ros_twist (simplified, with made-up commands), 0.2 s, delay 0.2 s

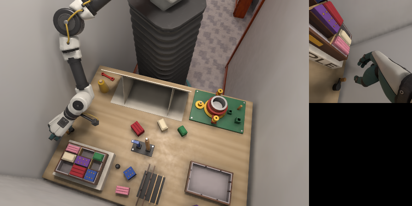R 116 -804 112, -39 -34 -86, 33 -92 21, 35, tips 15 22 125, 23 72 125, 6 72 126, -10 40 66, -22 39 60. Base. Camera 606 -634 953, -34 28 -90, 65 76 -1

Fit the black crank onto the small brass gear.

twist: {linear: {x: -0.022, y: 0.024, z: -0.037}, angular: {x: 0.11, y: -0.14, z: 0.01}}
gripper: {position: 0.036}
thumb: {thumb_x: 0.000, thumb_y: 0.000, thumb_z: 0.000}
index: {index_x: 0.000, index_y: 0.000, index_z: 0.000}
middle: {middle_x: 0.000, middle_y: 0.000, middle_z: 0.000}
ring: {ring_x: 0.000, ring_y: 0.000, ring_z: 0.000}
little: {little_x: 0.000, little_y: 0.000, little_z: 0.000}
cmd_vel: {linear: {x: 0.000, y: 0.000}, angular: {z: 0.00}}
